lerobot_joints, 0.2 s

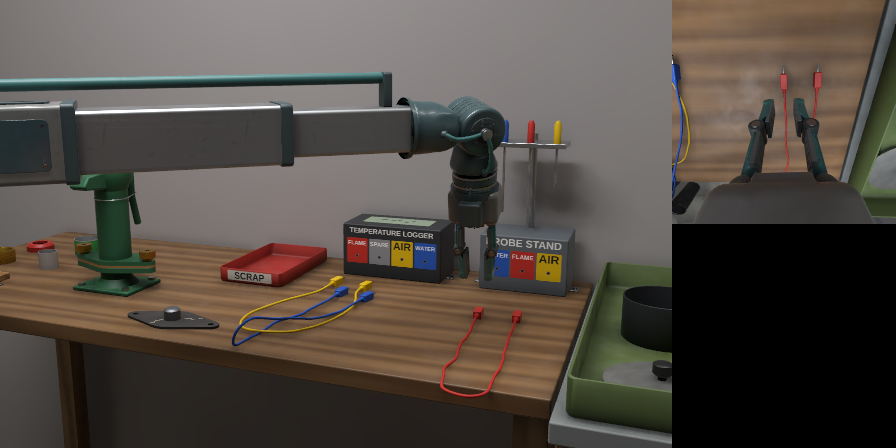R joints -24 90 240 146 12 -82 -55, 834 403 88, 5 25 -97, 98 -21 0, 24. Torso joints 674. Base. Camera 791 -766 400, -14 97 -21, 99 14 -1
{"j1.pos": -24.1, "j2.pos": 90.2, "j3.pos": 239.7, "j4.pos": 145.7, "j5.pos": 12.1, "j6.pos": -81.5, "j7.pos": -54.8, "grip.pos": 25, "t1.pos": 674.4, "forward.pos": 0.0, "left.pos": 0.0, "turn_left.pos": 0.0}

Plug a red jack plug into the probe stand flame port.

{"j1.pos": -24.3, "j2.pos": 89.8, "j3.pos": 240.6, "j4.pos": 146.7, "j5.pos": 12.1, "j6.pos": -81.0, "j7.pos": -54.7, "grip.pos": 25, "t1.pos": 674.3, "forward.pos": -0.2, "left.pos": 0.1, "turn_left.pos": 0.0}
